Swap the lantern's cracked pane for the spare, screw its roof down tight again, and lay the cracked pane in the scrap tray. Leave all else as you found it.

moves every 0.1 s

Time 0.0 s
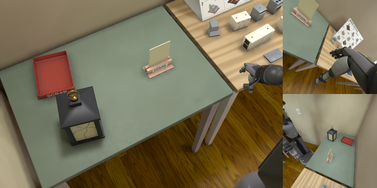C559 R598750418500600500483500599081t513490603i518589604m503590605r489590602e656672354

R499499499
R499497499
R499490499e500491500
R499481499e500482500
R499472500e500474499
R499469499e500473498
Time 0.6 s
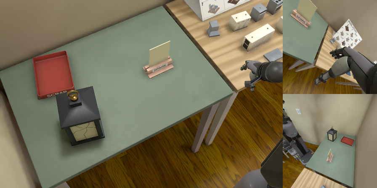C559 R598744418500600500483500599081t513490603i518589604m503590605r489590602e656667354

R499471499e500474499
R499473499e500475500
R499474499e500475500
R499476500e500476501
R499481500e499477503
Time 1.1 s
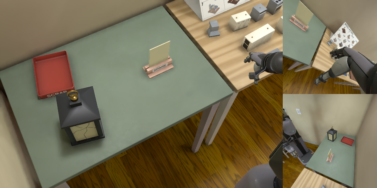C559 R598732418500600500483500599081t513490603i518589604m503590605r489590602e656656353

hold
R499496499
hold
hold
hold
hold
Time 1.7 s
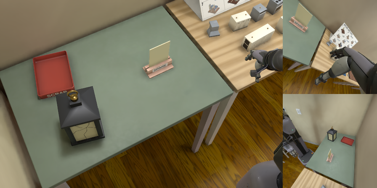C559 R598730418500600500483500599081t513490603i518589604m503590605r489590602e656652354

R498499500
R497498502501501501500
R495496505503501503500
R493492509505502506500e499499500
R491489512506503510500e499498499
R488486516507504513500e498497499
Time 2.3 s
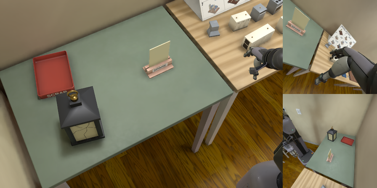C559 R596728420495600504485496599081t513490603i518589604m503590605r489590602e656652354

R485483518508504516500e497498500
R482479519508503518500e497498500
R479476519508502521500e497497500
R478474517507500523500e497497500
R477473514505499524500e496497500
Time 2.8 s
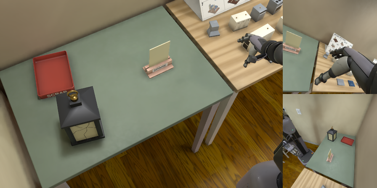C559 R587719430466593517494480598081t513490603i518589604m503590605r489590602e654650354

R476473510502497525500e496497500
R476473506498495525500e496497500
R477475501494493524500e496497500
R480479495489492522500
R484484490484492518500e495496500
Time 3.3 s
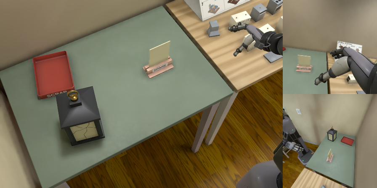C559 R577707432434575509493482598081t513490603i518589604m503590605r489590602e652649354

R489489487480492514500e495496500
R495497484475493509500e494496500
R502503482471496504500e494496500
R510507482468499498500e494496499
R518512484467504492500e494495499
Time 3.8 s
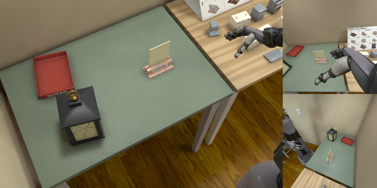C559 R575705425425563480485513598081t513490603i518589604m503590605r489590602e650647354

R527515486467509486500e493495499
R534516489467515481500e493495499
R541516492469520477500e493495499
R548513496473525474500e493496499
R553510498477529471500e494496499
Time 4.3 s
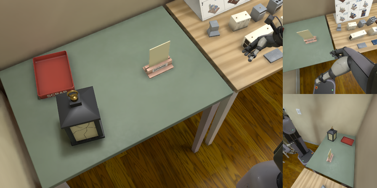C559 R591713420435566462518562577081t513490603i518589604m503590605r489590602e647645353

R556506500482532469500e494496499
R557501502486534469500e494496500
R558496503491535469500e494496500
R556491503495535470500e494496499
R553487503499534471500e494497499
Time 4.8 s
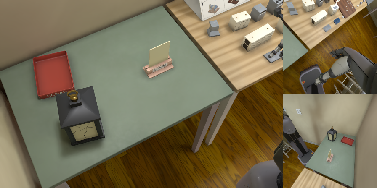C559 R618714421454585475576552539081t513490603i518589604m503590605r489590602e645643353

R549484502502531473500e495497499
R544483502504528476500e496498499
R537482501505525479500e496498499
R530483500506521482500e497498500
R524485500505517485500e497498500
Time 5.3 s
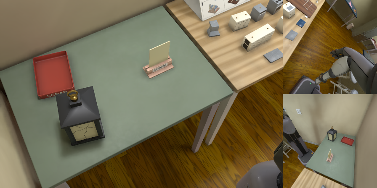C559 R638707423480598495598520502081t513490603i518589604m503590605r489590602e643642353

R518488499504512489500e498499500
R511492499503508492500e499500500
R505495499
hold
hold
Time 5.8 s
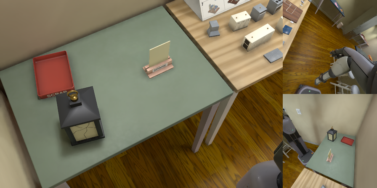C559 R644704423491600501599509491081t513490603i518589604m503590605r489590602e643642353

hold
hold
hold
R498499498
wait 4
B500500503
B502501509
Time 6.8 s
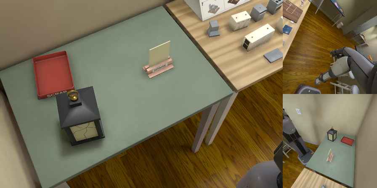C559 R643704423491600501599509491081t513490603i518589604m503590605r489590602e643642353

B503503517
B505505526
B506506534
B507507542
B508508549
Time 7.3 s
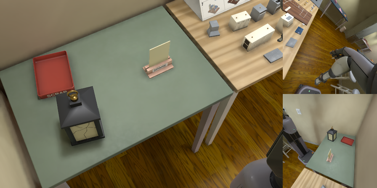C559 R625704430491600500600509502081t513490603i518589604m503590605r489590602e632642361

R499499499 B509509556
B510511562
B511512567
B512512572
B513513576
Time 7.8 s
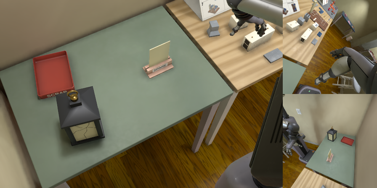C559 R583704440492600498596509525081t513490603i518589604m503590605r489590602e606642374

B513514579
B513514581
B513514582
B514514583
B514514583
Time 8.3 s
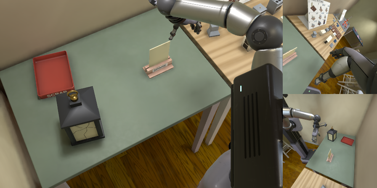C559 R527704438493600495584509553081t513490603i518589604m503590605r489590602e569642381

B513514582
B513514579
B512514576
B512513572
B511512568
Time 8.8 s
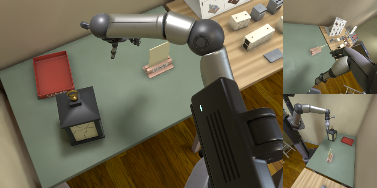C559 R476704419495600493565509575081t513490603i518589604m503590605r489590602e533642378

B510510563
B509509557
B509508551
B508507544
B506506536
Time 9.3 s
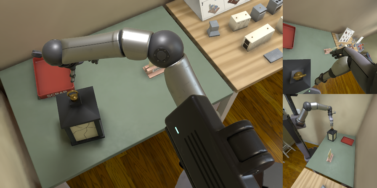C559 R447704400496600492550509586081t513490603i518589604m503590605r489590602e509642369

B504505527
B503504519
B502502511
hold
hold
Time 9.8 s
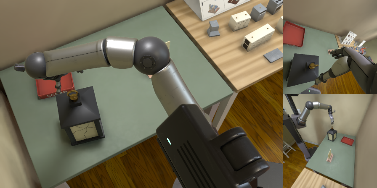C559 R437704390497600492543509590081t513490603i518589604m503590605r489590602e503642365

hold
hold
hold
R500506498500498500500t500502501i500498501m500498500r500498500
R500514499500496500500t500510501i500489501m500489500r500489500
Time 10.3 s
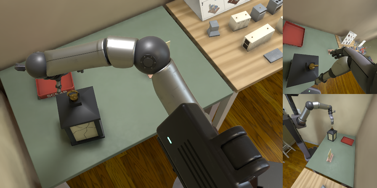C559 R437704390496600492542509590081t513490603i518589604m503589605r489589602e503642365

R500523500500494500500t500511501i500488501m500488500r500488500
R499527500500494500500t500512500i500489500m500488500r500489500
R499524499500494500500t500506501i500499500m500499500r500495500
R499518498500495500500t501520499i500490500m500495500r500496500
R499511499t500506500i500497500m500498500r500498500
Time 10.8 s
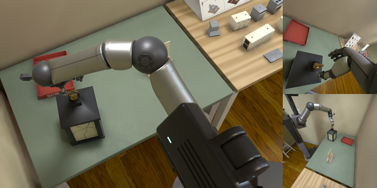C559 R436714390497600491535509593060t513504605i518576606m503577605r490576602e502644367

R500505499t501517498i500490500m500493500
R500502499t499492500i500503500m500499500
hold
hold
hold
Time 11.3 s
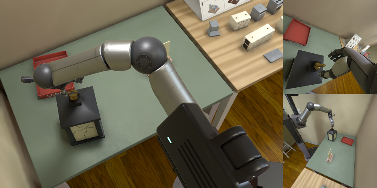C559 R436716390497600491533509594053t512507605i518573606m503573605r490574602e501644367

hold
hold
R501509499501502501500t501503500i500497500m500495500r500495500e497504503
R500518498501505501500e493508503
R500527498500505500500t500503500i500497500m500495500r500495500
R499528499500504500500t500504500i500496500m500497500r500497500
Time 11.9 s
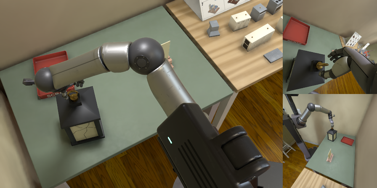C559 R436720390497600492536509593049t513508605i518571606m503569605r490570602e499646368

R500527499r500498500
R501523499t500504500m500498500
R501515498t501515498i500492499m500495499
Rt500504499i500497499m500499499
Rt500497500i500501500m500502500
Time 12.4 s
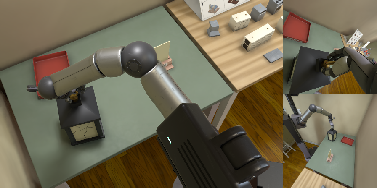C559 R436731390496600492539509592031t513520604i518563605m503564605r490567602e496649368

hold
hold
R501499499t500504500i500495500m500496500r500496500
R501501499m500495500r500495500
Rt500505500i500495500m500495500r500495500
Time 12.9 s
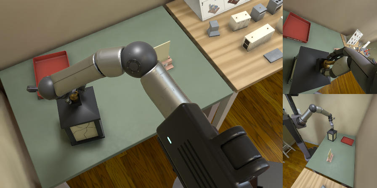C559 R436731390496600492539509592037t513515605i518563606m503565605r490565602e496649368

R500501499t500504500i500495500m500495500r500495500
R500500499t500504500i500495500m500495500r500495500
R500500499500499500500t500504500i500494500m500495500r500495500
Rt500504500i500494500m500495500r500495500
R501501499500499500500t500504500i500498500m500495500r500495500
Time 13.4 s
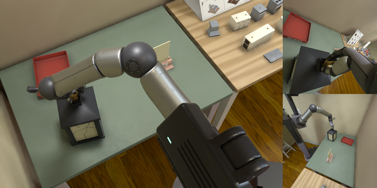C559 R436731390496600492538509592023t513521605i518556606m504557605r490558602e495650368

R501501499500498500500t500501500i500498500m499500500r500493500
R501502499500497500500t501511497i500492498m500498499
R500501498500491500500t502522493i499487496m500495498
R500500498500485500500t502528488i499483493m501493497e509497507
R500500499500476500500t502527489
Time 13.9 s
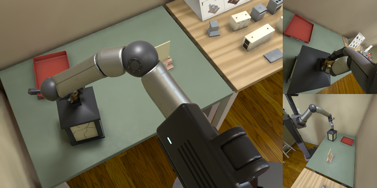C559 R436732390497600492529508595019t514523604i517554606m503555605r490550602e497649369

R500500499500470500500t501527489i499482493m501492497r500498500
R501500499500466500500m500491497
R501500498500465500500e523498515
R501500498500465500500
R501500499500465500500
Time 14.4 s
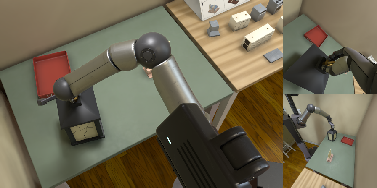C559 R436732390501600492481508598018t515524604i516554605m502554605r490548602e505647374

R502500499500465500500
R502500499500465500500
R502500499500470500500t499526489e522508518
R501500499500475500500
R501500500500485500500
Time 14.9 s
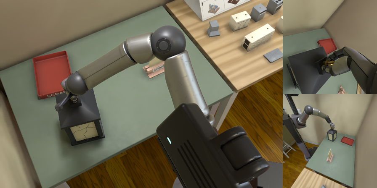C559 R436732390505600494440508579017t515524604i516554605m502554605r490548602e515649381

hold
R501500500t497526489i501482494
hold
hold
R501499501499492499500t498523491i499485494m501492497
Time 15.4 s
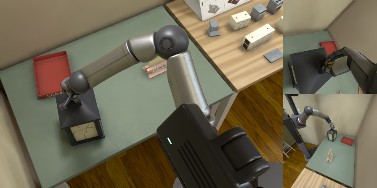C559 R436732389505600494432508573017t513524604i518553605m503555605r490548602e516650382

R501499500500482499500t499521492i499487495m501493497
R502499500500468499500t499520493i499488496m501493498
R502499500500456500500t500519494m501494498e526528526
R502499500500448500500i499489497e529544533
R502499500500445500500t500518495
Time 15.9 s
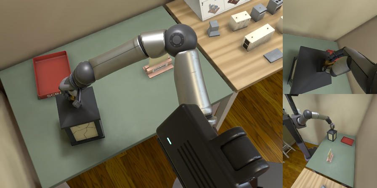C559 R436732389508600497406509532018t511523604i518553605m503555605r490548602e524658390

R502500500500443500500i499490497
R501500500500442500500t500517494
R501500501500440500500t500517494
R501500501500436500500m500494498
R501500501499431500500
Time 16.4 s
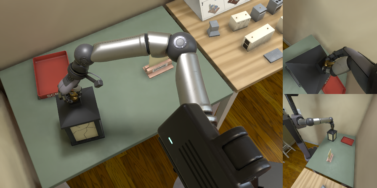C559 R437732389508600506416510447019t512524604i518554606m503555605r490548602e524673397

R500500501499429500500t499516495
R500500501499428500500
R499500501499428500500
R499500500500429500500
R499499500500434500500
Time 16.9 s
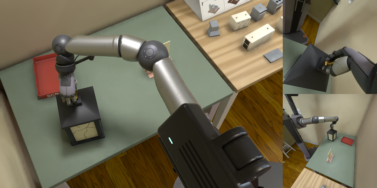C559 R437732390499600509507509401019t512524604i518554606m503556605r490548602e503675390

R499498499500442500500
R499498499500455499500
R499498498500468499500
R499498498500481499500
hold
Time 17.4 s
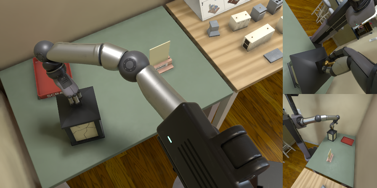C559 R437732391494600506566508425019t512524604i518554606m503555605r490548602e491676382

hold
hold
Rt500515495
R499498497500501501500t500507498i500495498m500497499
R499498497500502501500t500499500i500501500m500501500
R499497497500504501500t500499500i500502500m500502500r500502500
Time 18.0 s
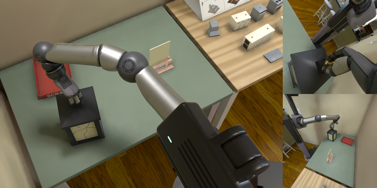C559 R437732391494600506567508426020t513522604i518554606m503556605r490548602e491676382

R499496498501506500500t499498500i500503500m500503500r500504500e503502503
R500496498501512500500t499497500i500503500m500504500r500505500
R501496498500519500500t500492500i500510500m500508500r500509500
R501497498500531500500t500492500i499510499r500513500
R501498498500543500500t500495500i500506499r500512500
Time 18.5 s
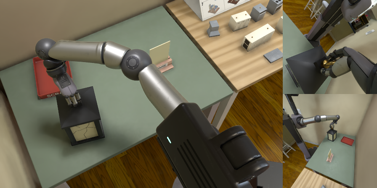C559 R437731390496600508548509413037t512515604i518565606m503564605r490558602e494676384

R500499498500556500500
R500499498500564501500
R500499498500568501500i500499500
R500498498499569501500e554499521
R500498498499569500500
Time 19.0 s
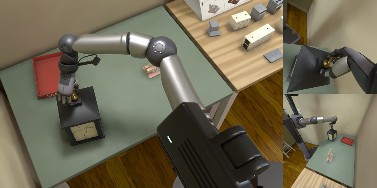C559 R437731390504599509458510410040t512513604i518566605m503565605r490566602e514674394

R499499498499569501500
R498499498499566501500e535494505
R498499497499563501500
R498498497499561501500
R498498499500560501500
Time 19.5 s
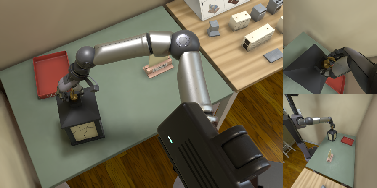C559 R437731390509600502401510486040t512513604i518565605m503565605r490566602e527669395

R499498500500559501500
R500499501500559501500e476450466
R500499500500561501500
R500499500500564501500
R499499501500567501500
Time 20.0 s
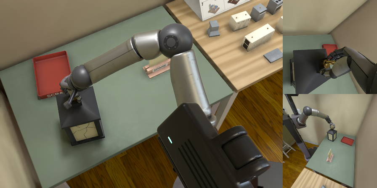C559 R436730390507600494429509570040t512513604i518565605m503565605r490566602e517648381

R499499500500569501500
R500499500500570501500
R501499499500570501500e456507472
R501499499500570500500
R501499499500569500500e462522486
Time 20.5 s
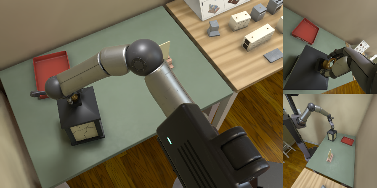C559 R436730391497600491527509596040t512513604i518565605m503565605r490566602e497647366

R501499498500568500500
R502500498500563500500
R502500498500556499500e478526499
R502499498500544499500
R501499498500532500500
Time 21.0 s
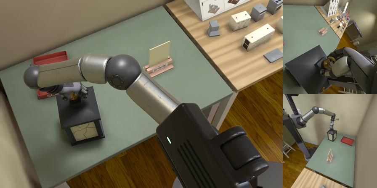C559 R436730390492600497593509537040t512513604i518565605m503565605r490566602e485657364

R501499499500518500500
hold
hold
hold
R501500499t500504500i500496500m500496500r500496500
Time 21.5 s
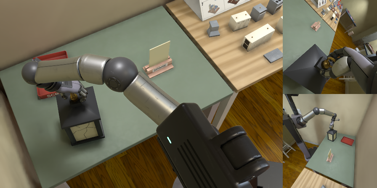C559 R436730391492600498597509521040t512513604i518565605m503565605r490566602e484660364

R501502499t500505500i500495500m500495500r500495500
Rt500505500m500495500r500495500
R501501498t500505500i500496500m500495500r500495500
R501500498t500504500i500496500m500495500r500494500
R501500499501499500500t500504500i500496500m500495500r500494500
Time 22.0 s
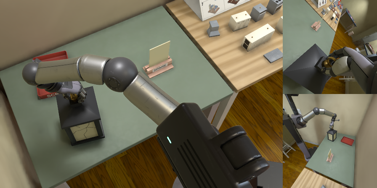C559 R436731390492600498597509522026t512520605i518559605m503558605r490558602e484660364

Rt500504500i500496500m500495500r500494500
R500500499500497500500t500505500i500496500m500499500r500494500
R500500499500491500500t500501500i499500500r500497500
R500501499500482500500t501507498i500497499m501497499
R500501499500468500500t501513496i500493498m501495498e510486500
